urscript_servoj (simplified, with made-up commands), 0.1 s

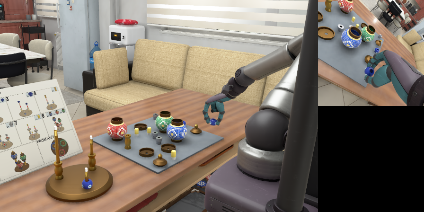R joints 98 49 60 103 -22 26 -42, 419 -339 90, 0 0 -100, 100 3 0, 26, tips 15 26 124, 24 66 125, 7 67 125, -10 40 60, -21 40 54. Torso joints 594. Base. Camera -220 772 566, 61 -73 -31, -76 -65 2
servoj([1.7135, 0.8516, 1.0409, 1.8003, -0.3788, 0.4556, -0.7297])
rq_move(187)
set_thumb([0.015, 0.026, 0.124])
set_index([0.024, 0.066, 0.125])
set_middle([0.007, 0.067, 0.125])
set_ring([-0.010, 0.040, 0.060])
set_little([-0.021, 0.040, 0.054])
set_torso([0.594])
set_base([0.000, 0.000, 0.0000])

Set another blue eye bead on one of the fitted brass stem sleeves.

servoj([1.7066, 0.7121, 1.1120, 1.8794, -0.3159, 0.4581, -0.6460])
rq_move(226)
set_thumb([0.016, 0.037, 0.122])
set_index([0.023, 0.059, 0.124])
set_middle([0.006, 0.061, 0.123])
set_ring([-0.010, 0.041, 0.057])
set_little([-0.021, 0.041, 0.053])
